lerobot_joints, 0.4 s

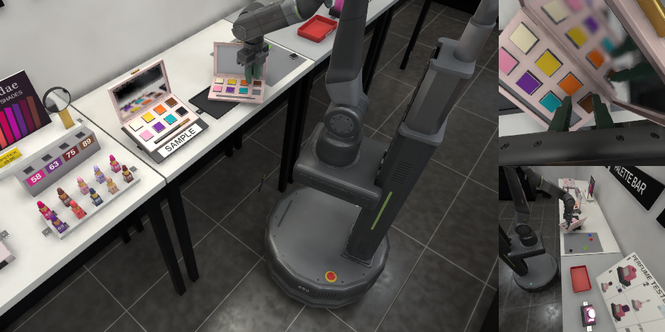R joints -1 17 105 0 59 18, 418 -57 906, 0 0 -100, -29 -96 0, 30. Torso joints 353. Camera -49 921 1708, 28 -58 -77, -89 -45 1
{"j1.pos": -1.3, "j2.pos": 16.6, "j3.pos": 104.8, "j4.pos": -0.1, "j5.pos": 58.6, "j6.pos": 18.4, "grip.pos": 27, "t1.pos": 353.0}

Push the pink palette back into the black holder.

{"j1.pos": -2.9, "j2.pos": 14.0, "j3.pos": 108.0, "j4.pos": -0.2, "j5.pos": 57.9, "j6.pos": 37.6, "grip.pos": 27, "t1.pos": 353.0}
